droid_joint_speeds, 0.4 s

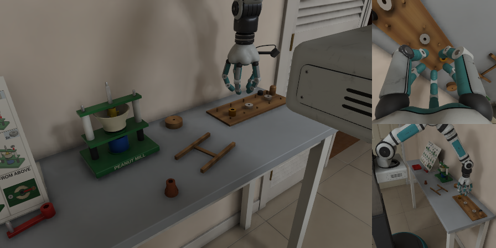R joints 16 52 95 1 33 -101, 594 -152 950, 0 1 -100, 9 100 1, 44, tips 0 -31 147, 28 -9 147, 17 24 147, -17 24 147, -27 -9 147. Torso joints 863. Base. Camera -6 458 1288, 74 -46 -49, -55 -83 -4

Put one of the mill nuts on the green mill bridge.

[0.16, 0.31, -0.21, 0.00, -0.11, -0.38, 0.73, 0.000, 0.004, 0.003, 0.004, -0.002, 0.002, 0.004, 0.004, 0.002, -0.002, 0.007, 0.002, -0.006, -0.002, 0.000, 0.000, 0.000, 0.000, 0.000]
